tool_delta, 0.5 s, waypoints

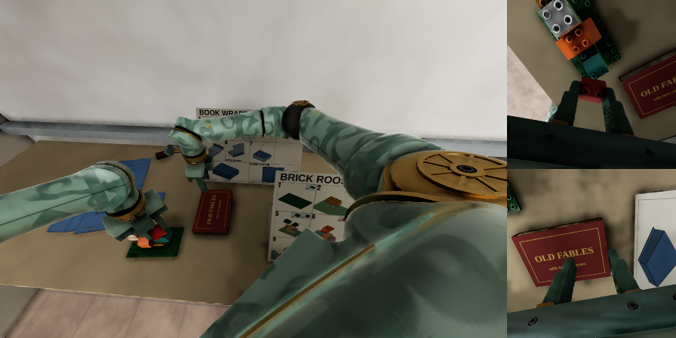R -171 480 360, 0 100 -1, -2 1 100, 42. L -268 456 180, -1 100 0, 70 0 71, 30. Base. Head -41 49. Camera 594, 0 75 66, 100 0 0

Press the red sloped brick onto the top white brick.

R500500500499500500500 L552458479501500436470 B500500500
